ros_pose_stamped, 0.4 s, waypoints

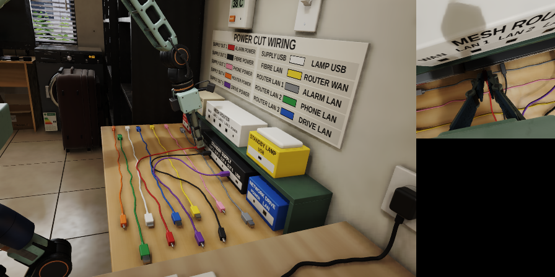R 610 150 785, 32 0 -95, 0 -100 0, 11. Camera 307 -653 1129, 36 86 -36, 93 -36 8
pose: {position: {x: 0.6101, y: 0.1500, z: 0.7855}, orientation: {x: 0.987, y: -0.001, z: 0.162, w: 0.002}}
gripper: {position: 0.0108}

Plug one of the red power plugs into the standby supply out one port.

pose: {position: {x: 0.6233, y: 0.1500, z: 0.7856}, orientation: {x: 0.986, y: -0.003, z: 0.168, w: -0.001}}
gripper: {position: 0.0000}
